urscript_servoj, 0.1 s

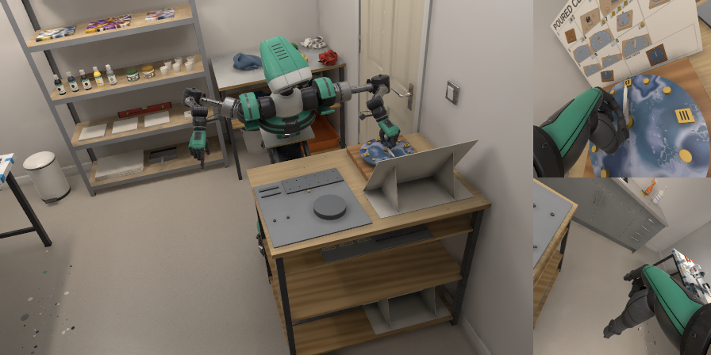R joints 70 121 -37 121 97 -69 32, 399 -476 178, -1 -1 -100, 94 -35 0, 70, tips 15 -12 123, 16 102 125, 6 44 74, -10 40 66, -22 39 60. L joints 91 91 -65 125 66 -78 58, 487 380 82, 1 -1 -100, -92 -39 -1, 0, tips 18 -39 104, 19 -52 105, 7 -44 64, -10 -43 57, -22 -42 52. Torso joints 160. Base. Camera 2096 -413 1246, -80 10 -59, 21 97 -12
servoj([1.2233, 2.1103, -0.6526, 2.1074, 1.6903, -1.1990, 0.5569]) # right
rq_move(69) # right
set_thumb([0.015, -0.012, 0.123]) # right
set_index([0.016, 0.102, 0.125]) # right
set_middle([0.006, 0.044, 0.074]) # right
set_ring([-0.010, 0.040, 0.066]) # right
set_little([-0.022, 0.039, 0.060]) # right
servoj([1.5803, 1.5920, -1.1329, 2.1761, 1.1576, -1.3677, 1.0073]) # left
rq_move(255) # left
set_thumb([0.018, -0.039, 0.104]) # left
set_index([0.019, -0.052, 0.105]) # left
set_middle([0.007, -0.044, 0.064]) # left
set_ring([-0.010, -0.043, 0.057]) # left
set_little([-0.022, -0.042, 0.052]) # left
set_torso([0.160])
set_base([0.000, 0.000, 0.0000])

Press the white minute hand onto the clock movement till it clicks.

servoj([1.2225, 2.1091, -0.6482, 2.1066, 1.6907, -1.2020, 0.5577]) # right
rq_move(70) # right
set_thumb([0.016, -0.012, 0.123]) # right
set_index([0.015, 0.105, 0.124]) # right
set_little([-0.021, 0.039, 0.060]) # right
servoj([1.5792, 1.5887, -1.1322, 2.1750, 1.1651, -1.3786, 1.0017]) # left
set_thumb([0.018, -0.038, 0.104]) # left
set_index([0.019, -0.053, 0.105]) # left
set_middle([0.007, -0.044, 0.065]) # left
set_ring([-0.010, -0.042, 0.058]) # left
set_little([-0.022, -0.041, 0.052]) # left
set_base([0.000, 0.000, -0.0005])
